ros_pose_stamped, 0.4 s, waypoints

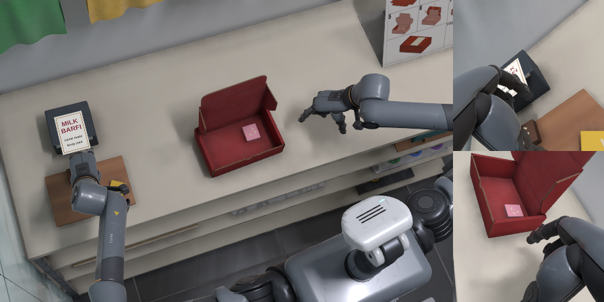R 458 -201 112, -18 2 -98, 75 65 -13, 71, tips 17 -12 122, 29 106 123, 6 44 75, -13 40 67. L 590 430 80, 11 -2 -99, -99 11 -11, 48, tips 17 -3 124, 27 -90 125, 6 -44 75, -13 -40 67. Base. Camera -21 435 1779, 29 -20 -94, -42 -91 6
right_pose: {position: {x: 0.4585, y: -0.2013, z: 0.1125}, orientation: {x: -0.417, y: -0.904, z: 0.030, w: 0.088}}
right_gripper: {position: 0.0708}
right_thumb: {thumb_x: 0.0166, thumb_y: -0.0125, thumb_z: 0.1217}
right_index: {index_x: 0.0290, index_y: 0.1055, index_z: 0.1233}
right_middle: {middle_x: 0.0056, middle_y: 0.0441, middle_z: 0.0750}
right_ring: {ring_x: -0.0131, ring_y: 0.0402, ring_z: 0.0672}
left_pose: {position: {x: 0.5900, y: 0.4299, z: 0.0798}, orientation: {x: -0.665, y: 0.745, z: -0.042, w: 0.035}}
left_gripper: {position: 0.0477}
left_thumb: {thumb_x: 0.0170, thumb_y: -0.0026, thumb_z: 0.1235}
left_index: {index_x: 0.0275, index_y: -0.0899, index_z: 0.1249}
left_middle: {middle_x: 0.0056, middle_y: -0.0436, middle_z: 0.0748}
left_ring: {ring_x: -0.0131, ring_y: -0.0401, ring_z: 0.0666}
base: {forward: 0.0000, left: 0.0000, turn_left: 0.000}

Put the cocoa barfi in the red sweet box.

right_pose: {position: {x: 0.4587, y: -0.2013, z: 0.1123}, orientation: {x: -0.417, y: -0.904, z: 0.031, w: 0.088}}
right_thumb: {thumb_x: 0.0165, thumb_y: -0.0126, thumb_z: 0.1216}
right_index: {index_x: 0.0288, index_y: 0.1049, index_z: 0.1235}
right_middle: {middle_x: 0.0056, middle_y: 0.0440, middle_z: 0.0742}
right_ring: {ring_x: -0.0130, ring_y: 0.0403, ring_z: 0.0669}
left_pose: {position: {x: 0.6081, y: 0.4752, z: 0.0621}, orientation: {x: -0.661, y: 0.748, z: -0.046, w: 0.041}}
left_gripper: {position: 0.0482}
left_thumb: {thumb_x: 0.0169, thumb_y: -0.0023, thumb_z: 0.1231}
left_index: {index_x: 0.0276, index_y: -0.0899, index_z: 0.1245}
left_middle: {middle_x: 0.0056, middle_y: -0.0435, middle_z: 0.0740}
left_ring: {ring_x: -0.0132, ring_y: -0.0401, ring_z: 0.0667}
